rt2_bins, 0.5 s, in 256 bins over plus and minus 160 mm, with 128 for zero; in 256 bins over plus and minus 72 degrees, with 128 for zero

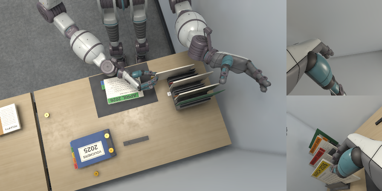R 409 118 133, -14 99 -1, 99 14 0, 0, tips 21 47 153, 28 67 155, 6 68 154. L 574 372 523, 81 -17 56, -22 -97 2, 119, tips 21 14 152, 30 -130 154, 6 -130 154. Base. Camera 703 12 1189, -19 3 -98, 13 99 1

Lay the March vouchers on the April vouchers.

0 139 51 172 128 130 128 255 128 128 128 128 128 128 128 128 128 128 128 128 128 128 128 0 128 128 128 128 128 128 128 128 128 128 128 128
